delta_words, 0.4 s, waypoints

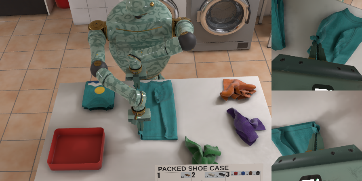R -82 1411 1136, 1 100 -8, -100 1 1, 4. L -95 1369 1405, 0 100 0, 100 0 0, 4. Base. Camera 1455, -5 71 71, 100 8 0

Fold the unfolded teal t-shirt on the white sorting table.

R right 12 up 3 away 1 tipnear 2 close 1 L right 32 up 6 tipaway 0 close 4 B500500500
